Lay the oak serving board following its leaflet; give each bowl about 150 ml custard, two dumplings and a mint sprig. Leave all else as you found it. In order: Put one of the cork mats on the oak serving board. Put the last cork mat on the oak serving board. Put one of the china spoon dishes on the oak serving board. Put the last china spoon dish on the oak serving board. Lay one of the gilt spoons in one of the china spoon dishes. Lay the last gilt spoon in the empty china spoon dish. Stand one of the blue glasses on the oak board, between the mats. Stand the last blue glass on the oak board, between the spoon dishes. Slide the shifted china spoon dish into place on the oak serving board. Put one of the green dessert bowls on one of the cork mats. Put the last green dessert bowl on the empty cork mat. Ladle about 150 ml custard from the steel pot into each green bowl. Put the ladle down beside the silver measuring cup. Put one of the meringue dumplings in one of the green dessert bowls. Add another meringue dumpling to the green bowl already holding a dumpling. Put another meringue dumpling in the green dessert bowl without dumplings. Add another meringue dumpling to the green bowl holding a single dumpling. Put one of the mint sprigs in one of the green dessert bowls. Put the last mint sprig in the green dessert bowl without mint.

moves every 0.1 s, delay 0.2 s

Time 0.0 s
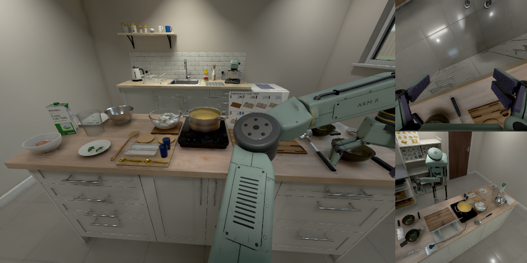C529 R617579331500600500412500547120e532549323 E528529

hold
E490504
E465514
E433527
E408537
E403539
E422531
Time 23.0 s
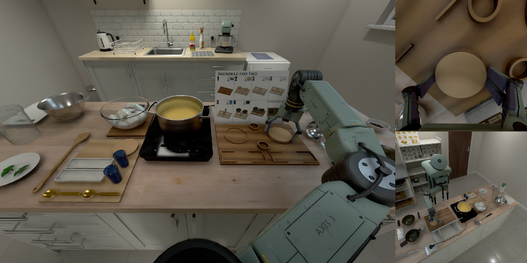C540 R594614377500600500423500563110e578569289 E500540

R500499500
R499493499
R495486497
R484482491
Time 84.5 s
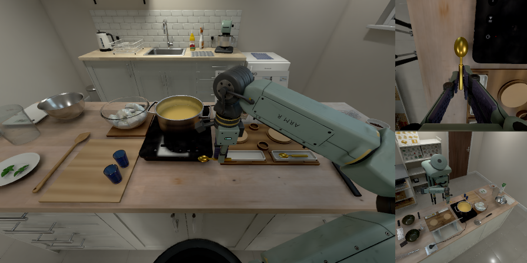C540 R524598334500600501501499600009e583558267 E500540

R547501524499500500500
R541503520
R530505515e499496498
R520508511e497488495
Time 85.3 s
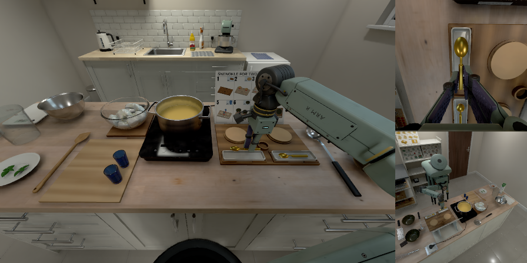C540 R549602345500600500500500600009e584558264 E500540

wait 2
R500500500
hold
R500501500
R501507499
R501513499
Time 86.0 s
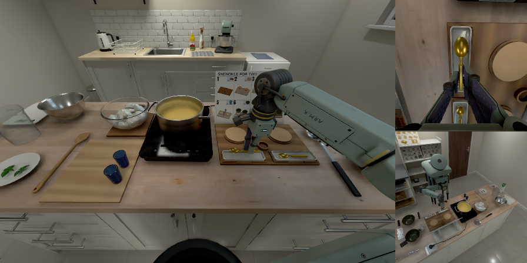C540 R549604345500600500500500600009e584558263 E500540

R500514499
R500511499
R500508499
R500506500
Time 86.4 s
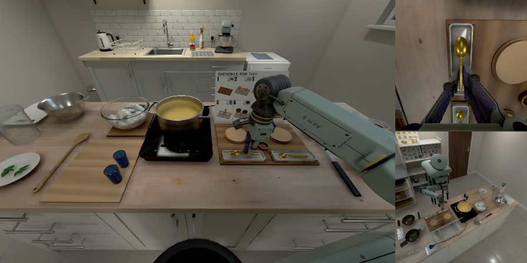C540 R549609345500600500501500600009e585561263 E500540

hold
hold
hold
R500500500500500500510
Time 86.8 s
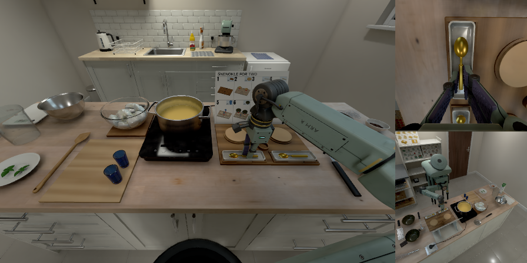C540 R549611345500600500501500600009e585562263 E500540

R500500500500500500503
R500495500
R500487500
R494482500
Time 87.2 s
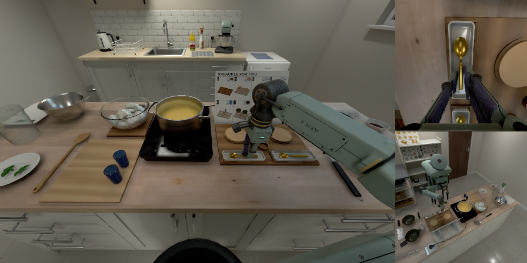C540 R549610345500600500501500600017e585561263 E500540

R483481499500499500500
R468484498500496500500
R456486497500494500500
R446488497500492500500
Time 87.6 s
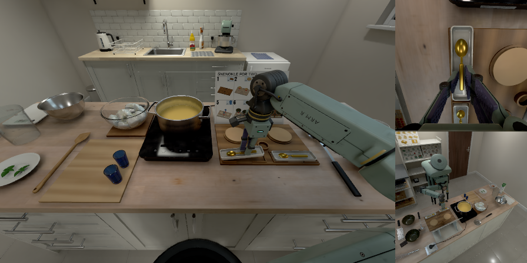C540 R542603345500600500498500600014e583557265 E500540

R442489497500491500500
R441490497500491500500
R443491496500491500500
R442491496499490501500
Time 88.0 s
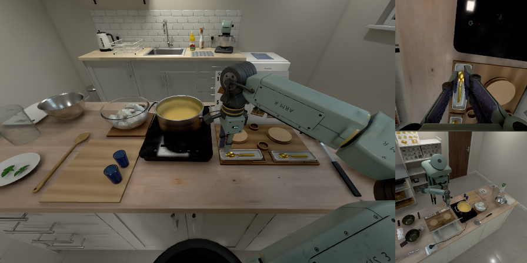C540 R519598343501600501486499599012e578552276 E500540

R442491497499489501500e478494539
R442492497500489501500e476502544
R442493497500489500500e472498542
R441493497500489501500e467493539
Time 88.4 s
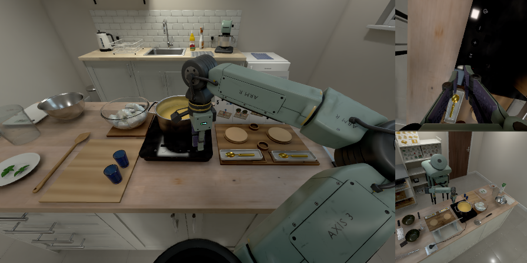C540 R495594342501600500472500596012e569549292 E500540

R442492497500490501500e464498540
R442492496500490501500e461505543
R442493497500490501500e456501539
R442493497500490500500
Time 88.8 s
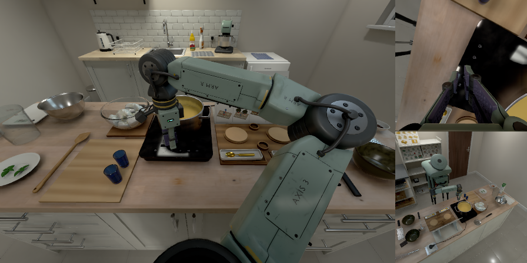C540 R471591341500600500458500591012e554548310 E500540

R442493497500491500500
R445494497500492501500e452498525
R450495498501493501500e455509525
R461498498501495501500e464510519
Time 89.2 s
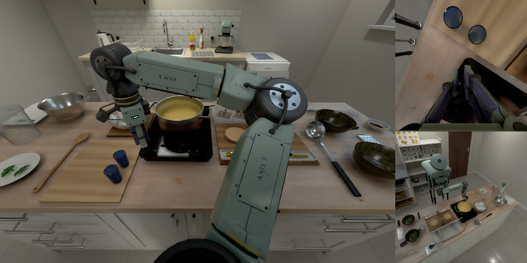C540 R447588340501600500446501584012e534545322 E500540

R474500499500497501500
R484502499
R491504500
R496504500
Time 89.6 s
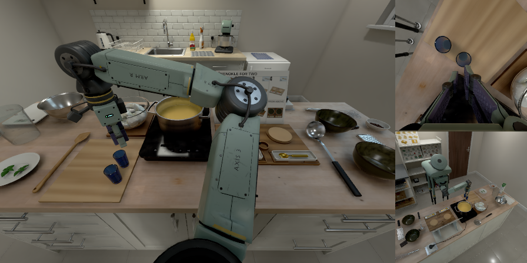C540 R435588339500600500442500581012e522547328 E500540

hold
hold
hold
hold
R499503499500499500540
